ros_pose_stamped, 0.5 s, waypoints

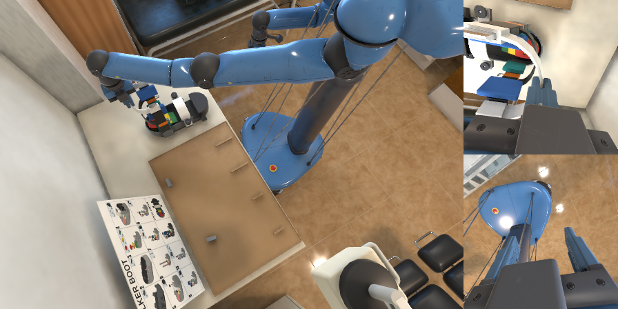R 166 -216 103, 0 0 -100, 0 -100 0, 72. L 712 14 264, -1 0 -100, 95 31 -1, 5. Base. Camera 421 591 1121, -5 -34 -94, -98 18 -1
right_pose: {position: {x: 0.1657, y: -0.2161, z: 0.1033}, orientation: {x: -1.000, y: 0.001, z: 0.000, w: 0.001}}
right_gripper: {position: 0.0722}
left_pose: {position: {x: 0.7123, y: 0.0143, z: 0.2642}, orientation: {x: -0.589, y: -0.808, z: 0.004, w: 0.002}}
left_gripper: {position: 0.0046}
base: {forward: 0.0000, left: 0.0000, turn_left: 0.000}

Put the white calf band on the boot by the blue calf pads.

right_pose: {position: {x: 0.1654, y: -0.2161, z: 0.1034}, orientation: {x: -1.000, y: 0.001, z: 0.001, w: 0.000}}
left_pose: {position: {x: 0.7124, y: 0.0139, z: 0.2591}, orientation: {x: -0.589, y: -0.808, z: 0.004, w: 0.002}}
left_gripper: {position: 0.0002}
base: {forward: -0.0001, left: 0.0001, turn_left: 0.000}
